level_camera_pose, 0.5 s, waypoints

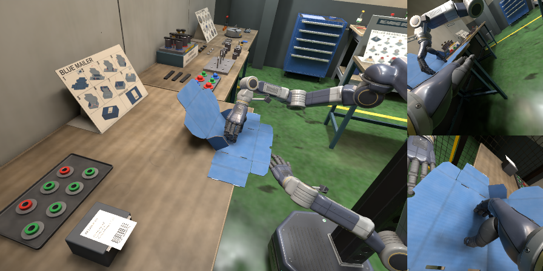R 203 614 826, 3 100 -3, -47 -1 -88, 72, tips 15 3 124, 21 91 126, 4 90 125, -12 91 122, -27 92 108. L 374 712 654, -3 91 42, 7 42 -90, 30, tips 55 -104 74, 27 -143 97, 4 -153 102, -17 -142 101, -40 -123 85. Base. Camera 1481, 5 61 79, 100 -8 0
R551653457503600497453499412072t500500500i500500500m500500500r500500500l500500500 L594678414497591542507542410030t500500500i500500500m500500500r500500500l500500500 B500500500

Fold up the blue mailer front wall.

R551658457506600497453500412075t501502500i500499500m499509503l499501499 L593678413497591542507542410030m500500499r499497496
